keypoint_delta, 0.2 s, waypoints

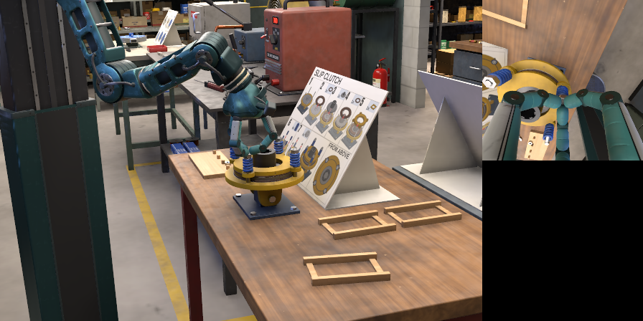R 0 383 1288, 0 100 1, -100 0 -5, 6, tips 0 -11 135, 10 6 135, -10 6 135. Base. Camera 529, -1 29 96, 100 4 0

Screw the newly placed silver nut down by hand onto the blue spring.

R500500500504499495494499506t500497503i503502503m498501504
